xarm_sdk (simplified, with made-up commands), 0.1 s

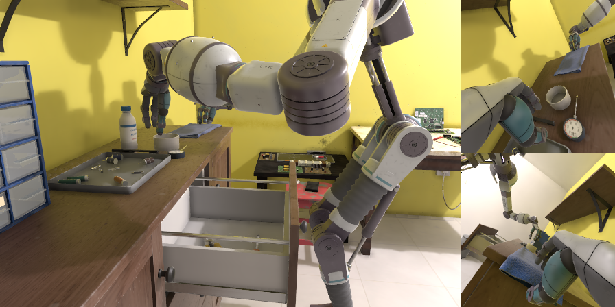R 614 -356 235, 2 71 -70, 4 70 71, 53, tips 21 13 154, 29 88 155, 6 83 155. L 629 222 331, 12 -12 -98, -64 75 -17, 44, tips 21 -26 153, 30 -90 154, 6 -90 154. Camera 233 1221 520, 16 -95 -26, -99 -16 -1
right.set_servo_cartesian([614.1, -356.0, 234.8, 134.5, -0.9, 177.6])
right.set_gripper_position(376)
right.move_thumb(21.4, 12.9, 153.8)
right.move_index(29.4, 88.4, 154.8)
right.move_middle(5.9, 83.3, 154.9)
left.set_servo_cartesian([629.4, 222.4, 331.3, -170.0, 0.7, -139.7])
left.set_gripper_position(314)
left.move_thumb(21.2, -25.9, 153.3)
left.move_index(29.8, -90.2, 154.5)
left.move_middle(5.8, -90.4, 154.3)

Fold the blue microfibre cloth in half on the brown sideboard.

right.set_servo_cartesian([613.5, -358.2, 235.8, 134.5, -0.9, 177.6])
right.set_gripper_position(301)
right.move_thumb(21.4, 18.9, 153.8)
right.move_index(29.4, 82.4, 154.9)
right.move_middle(5.9, 77.3, 154.9)
left.set_servo_cartesian([629.1, 222.6, 330.4, -170.1, 0.6, -139.7])
left.set_gripper_position(319)
left.move_thumb(21.4, -26.3, 153.2)
left.move_index(29.9, -91.0, 154.3)
left.move_middle(5.5, -90.5, 154.7)
